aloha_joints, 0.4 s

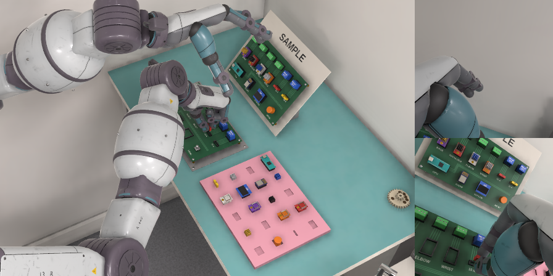R joints 44 14 -33 78 -3 -85 59, 812 -169 877, 1 -1 -100, 83 -55 1, 0, tips 21 46 153, 25 68 155, 9 55 81. L joints 62 -1 -50 97 15 -70 83, 709 -326 1266, 21 -72 -66, -97 -10 -21, 119, tips 21 14 152, 30 -130 154, 6 -130 154. Torso joints 569. Base. Camera 35 -747 1988, 51 38 -77, 60 -80 0
[1.075, -0.022, -0.866, 1.692, 0.259, -1.224, 1.442, 1.00, 0.021, 0.014, 0.152, 0.030, -0.130, 0.154, 0.006, -0.130, 0.154, 0.762, 0.250, -0.568, 1.365, -0.044, -1.476, 1.033, 0.00, 0.021, 0.046, 0.153, 0.025, 0.068, 0.155, 0.009, 0.055, 0.081, 0.569, 0.000, 0.000, 0.000]

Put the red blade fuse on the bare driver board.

[1.075, -0.022, -0.867, 1.692, 0.259, -1.224, 1.442, 1.00, 0.021, 0.013, 0.152, 0.030, -0.130, 0.154, 0.006, -0.130, 0.154, 0.761, 0.238, -0.558, 1.340, -0.050, -1.477, 1.057, 0.00, 0.022, 0.052, 0.152, 0.025, 0.061, 0.153, 0.009, 0.055, 0.081, 0.569, 0.000, 0.000, 0.000]
